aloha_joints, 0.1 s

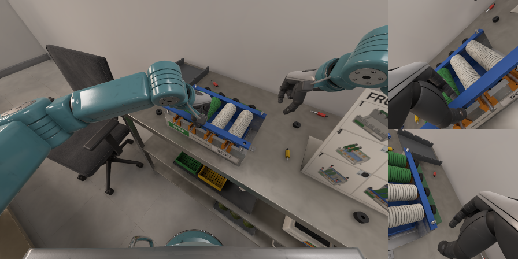R joints 82 66 -64 127 60 -83 58, 480 -272 1051, 2 -1 -100, 100 0 2, 18, tips 15 24 124, 15 70 125, 7 43 74. L joints 78 21 -74 110 48 -79 51, 471 -22 988, -1 -3 -100, -83 55 -1, 8, tips 15 -30 124, 15 -62 125, 7 -45 63. Torso joints 308. Base. Head 0 52. Camera 144 -1 1357, 62 0 -78, 0 -100 0
[1.364, 0.364, -1.290, 1.924, 0.837, -1.380, 0.892, 0.08, 0.015, -0.030, 0.124, 0.015, -0.062, 0.125, 0.007, -0.045, 0.063, 1.429, 1.145, -1.120, 2.209, 1.039, -1.453, 1.006, 0.19, 0.015, 0.024, 0.124, 0.015, 0.070, 0.125, 0.007, 0.043, 0.074, 0.308, 0.000, 0.000, 0.000, -0.002, 0.901]

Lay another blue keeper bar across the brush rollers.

[1.335, 0.363, -1.305, 1.914, 0.806, -1.349, 0.889, 0.00, 0.017, -0.048, 0.119, 0.018, -0.044, 0.119, 0.007, -0.045, 0.063, 1.413, 1.392, -1.047, 2.272, 1.271, -1.293, 0.722, 0.19, 0.015, 0.024, 0.124, 0.015, 0.069, 0.125, 0.007, 0.043, 0.074, 0.308, 0.000, 0.000, 0.000, -0.002, 0.901]
